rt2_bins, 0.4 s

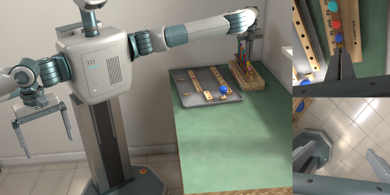R 413 -343 288, 0 0 -100, 0 -100 0, 128. L 184 863 169, 0 0 -100, 54 84 0, 4. Base. Camera 1252 -414 833, -78 42 -48, 52 84 -12

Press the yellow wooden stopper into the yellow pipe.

0 128 128 128 128 128 128 0 128 128 124 128 128 128 255 128 128 128
